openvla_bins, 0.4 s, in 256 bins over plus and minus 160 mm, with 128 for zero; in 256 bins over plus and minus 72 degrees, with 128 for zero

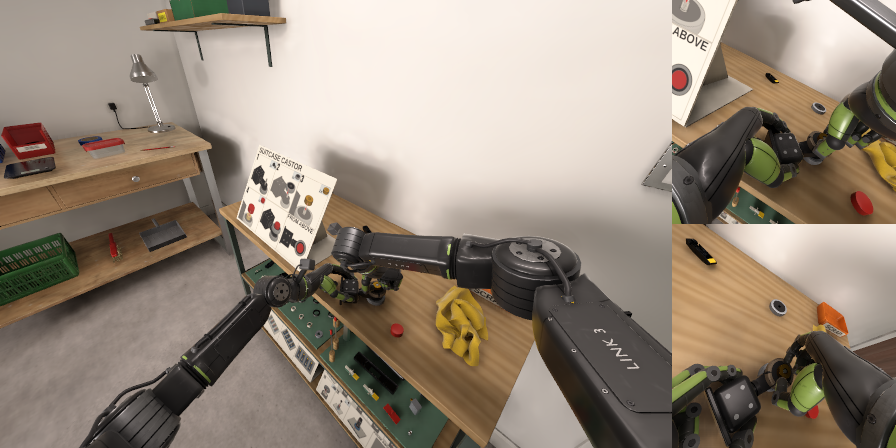R 110 170 694, -2 82 57, 87 -26 41, 12, tips 17 28 106, 19 67 107, 6 43 74, -10 40 65, -21 40 58. L 38 175 707, 82 50 27, -8 57 -82, 45, tips 16 -17 124, 25 -77 126, 7 -77 125, -10 -43 56, -22 -41 51. Base. Camera 574, 0 -83 -56

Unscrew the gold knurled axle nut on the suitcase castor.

127 129 128 128 150 143 0 129 140 123 129 117 123 128 128 126 128 128 126 128 128 126 127 128 128 128 128 128 80 128 128 128 128 128 128 128 128 128 128 128 128 128 128 128 128 128 128
